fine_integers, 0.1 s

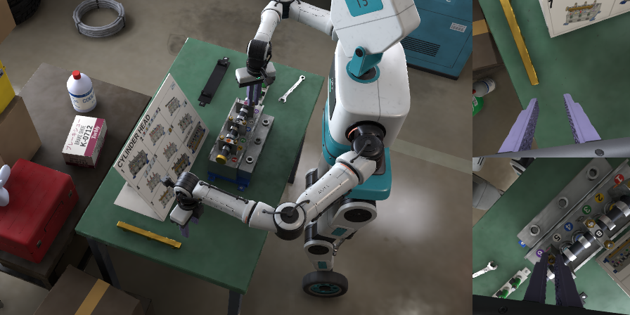R 386 -113 982, 0 0 -100, 92 38 0, 12. L 550 376 921, -1 -1 -100, -43 -90 1, 45. Base. Camera 401 1168 2517, 1 -56 -83, -100 -8 4
38590,-11338,98233,17453,26103,-18,1205,54983,37564,92102,30592,-6877,-59,4459,0,0,0

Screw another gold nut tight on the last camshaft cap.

38597,-11335,98236,17541,26055,-41,2204,54986,37555,92094,30592,-6880,-61,4459,3,5,6
